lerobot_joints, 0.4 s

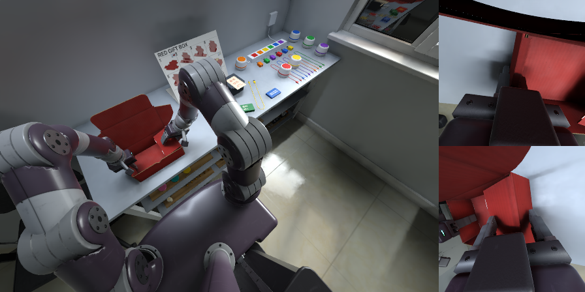R joints 3 12 45 98 80 27 -71, 466 -111 70, 34 43 -84, -3 -89 -46, 70. L joints -11 42 5 105 -1 23 11, 472 109 26, 7 -1 -100, -3 -100 0, 13. Torso joints 632. Base. Camera -7 -43 711, 39 -32 -86, -63 -78 0
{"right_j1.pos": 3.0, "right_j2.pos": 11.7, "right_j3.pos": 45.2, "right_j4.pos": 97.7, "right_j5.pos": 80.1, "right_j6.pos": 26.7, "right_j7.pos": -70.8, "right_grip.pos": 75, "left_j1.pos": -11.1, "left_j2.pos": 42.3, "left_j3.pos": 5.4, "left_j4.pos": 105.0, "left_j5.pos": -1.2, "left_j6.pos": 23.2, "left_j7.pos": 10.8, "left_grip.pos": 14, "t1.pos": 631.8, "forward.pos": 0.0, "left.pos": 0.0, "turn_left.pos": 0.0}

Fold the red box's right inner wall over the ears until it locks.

{"right_j1.pos": -1.6, "right_j2.pos": 23.6, "right_j3.pos": 29.4, "right_j4.pos": 102.4, "right_j5.pos": 58.6, "right_j6.pos": 19.2, "right_j7.pos": -49.6, "right_grip.pos": 41, "left_j1.pos": -11.0, "left_j2.pos": 42.5, "left_j3.pos": 5.4, "left_j4.pos": 104.9, "left_j5.pos": -0.6, "left_j6.pos": 23.3, "left_j7.pos": 10.0, "left_grip.pos": 0, "t1.pos": 631.5, "forward.pos": 0.0, "left.pos": -0.1, "turn_left.pos": 0.0}
